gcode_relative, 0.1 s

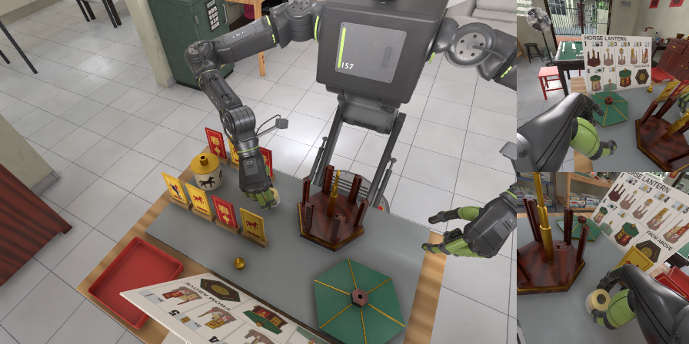R 477 -102 67, -16 21 -96, 87 49 -4, 35, tips 15 19 124, 24 68 126, 6 71 125, -10 40 66, -21 39 59. L 469 276 163, 0 -65 -76, -100 0 1, 34, tips 15 -13 124, 15 -80 125, 6 -44 74, -10 -40 66, -21 -39 60. Base. Camera 876 152 732, -53 -37 -76, -50 86 -8

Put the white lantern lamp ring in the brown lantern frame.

T1 G91 G1 X-2.6 Y6.5 Z22.0 A0.0 B0.0 C-0.5 S17.6
T2 G91 G1 X0.0 Y0.0 Z0.0 A0.0 B0.0 C0.0 S33.7
